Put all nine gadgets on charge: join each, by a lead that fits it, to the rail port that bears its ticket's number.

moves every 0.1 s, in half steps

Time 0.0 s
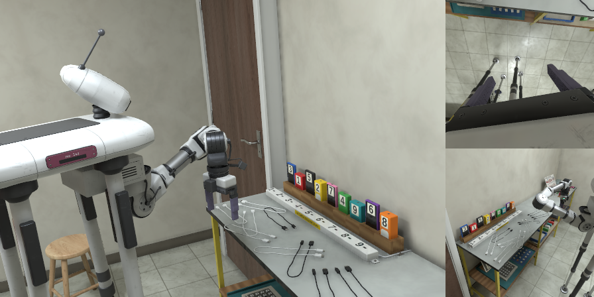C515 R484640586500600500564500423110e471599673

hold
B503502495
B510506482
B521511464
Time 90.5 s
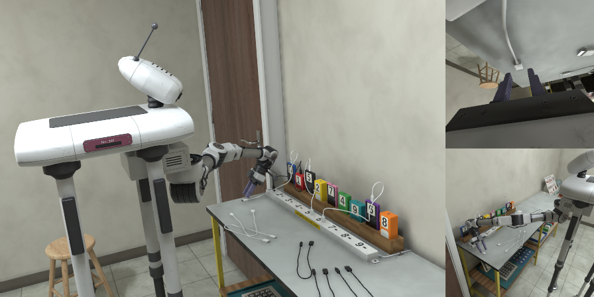C515 R506697771443581487522500402033e477627717

R497520497500496500500
R499528497
R500526500500498500467
R500520500
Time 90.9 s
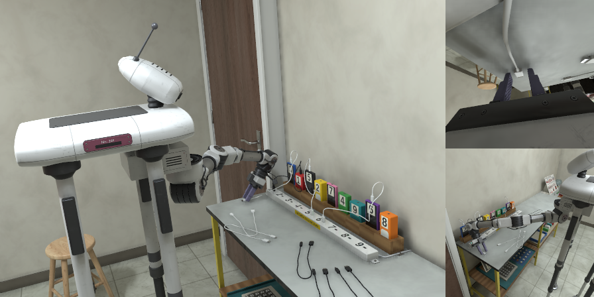C515 R505702770443581486524500403033e478630717

hold
hold
hold
hold
R501500498
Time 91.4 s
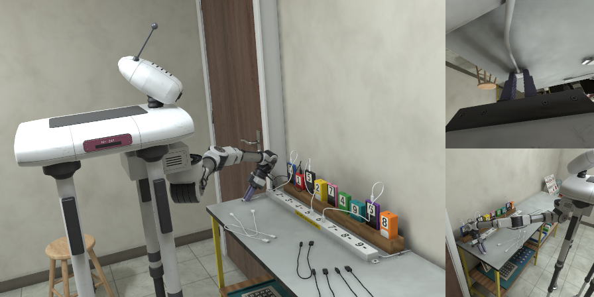C515 R505702770443581486524500403016e478631717

R501484498500500500500
R503462499
R508426496502500494500e480444502
R516404488503498484500
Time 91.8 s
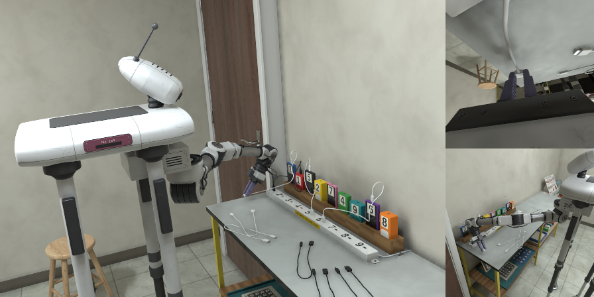C515 R507692770445583487524500403016e476626717

R540410475509496465500
R562434459513494445500
R575460449515494435500
R580472448516494432500e387466497
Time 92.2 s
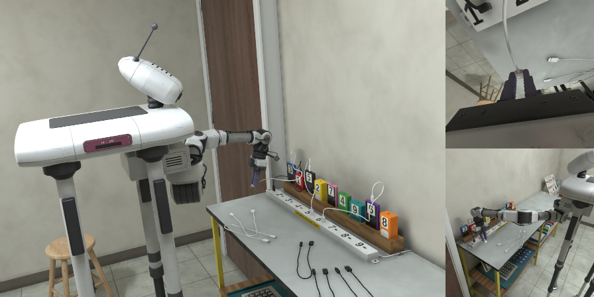C515 R519680761478597495527501404016e458612718

R582484449518494430500e392484495
R580488448518494430500e397498492
R580492448518494430500
R580494448520494433500
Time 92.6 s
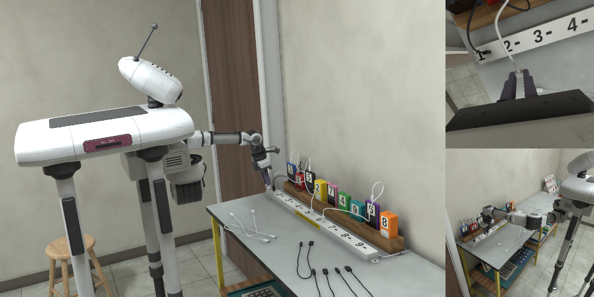C515 R534678751525597509531501405016e438610716

R580498448522494432500
R580500448522496432500e437546492
R575506449521496435500
R570514451520496439500
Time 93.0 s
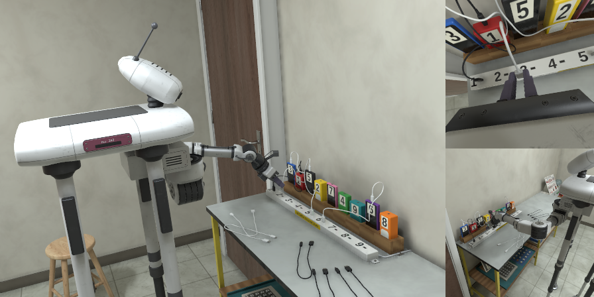C515 R550678741563574524535501406016e426619715

R555534459515498452500
R536550474510498470500
R517550487505500485500
R506538496
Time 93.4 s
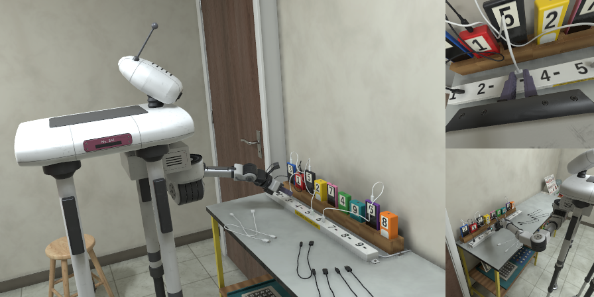C515 R556686736576558528535499407016e423640714

R500520500
R499508502
hold
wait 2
R502506501502498501500
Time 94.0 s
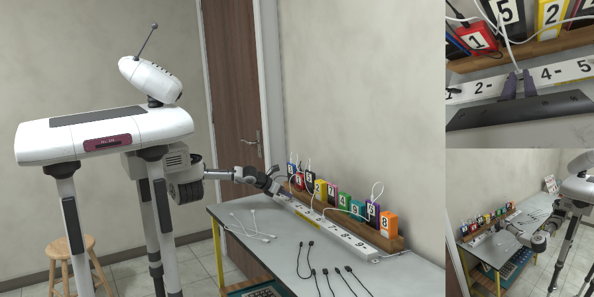C515 R556688736576559528535500406016e423642714

R502512501
R502514501
R500510500
R500510500
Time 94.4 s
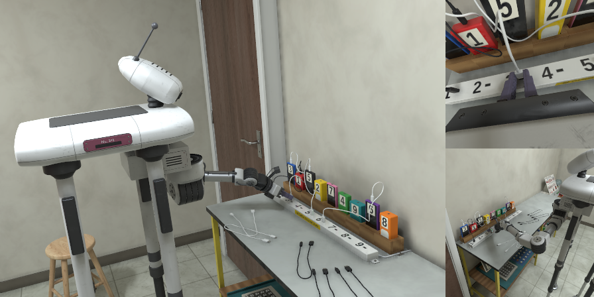C515 R557690737576558530536500407016e423645714

R500514500
R500520500
R500526500e503514499
R500534500e503516499
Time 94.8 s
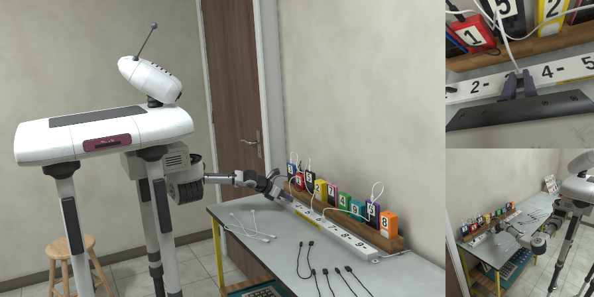C515 R557692736576557530536501407016e423647713

R500538500e504514499
R500538500e506510500
R500528500e510500503
R500514500e504486506
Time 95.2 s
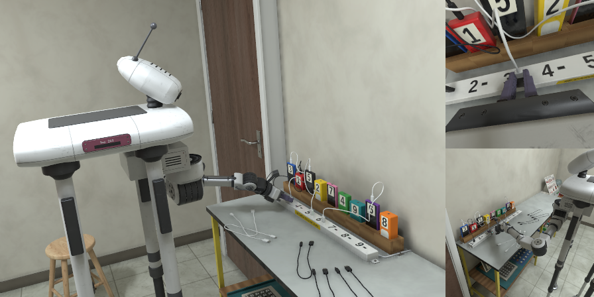C515 R557693736578555530536500407016e423649712

R500500500e506474508
R500498500
hold
hold
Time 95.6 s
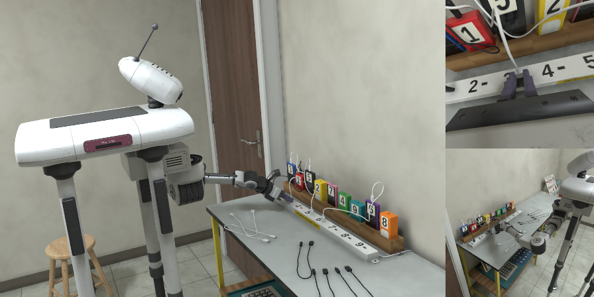C515 R557693736576558530536500407016e424646713

R500498500500500500514
hold
hold
hold
hold
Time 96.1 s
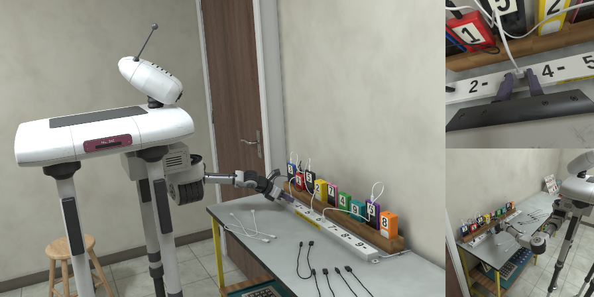C515 R557693736576558530536500407030e424646714

hold
R492494498
R479484493
R457466484
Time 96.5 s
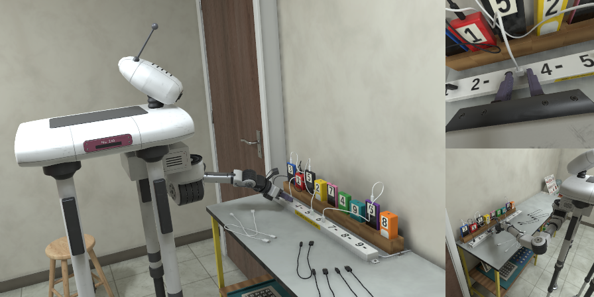C515 R554691735576558530536500407030e422645713

R431446471499500504500
R422438456493502517500e442394483
R429446441486506537500
R446464432480508555500
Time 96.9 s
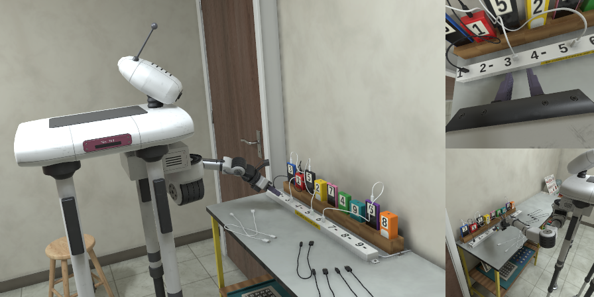C515 R539680726565572524534500406030e412626710

R464478429478510562500
R479488430476510566500
R486494432478510567500e605448521
R489498431480514567500e612474524
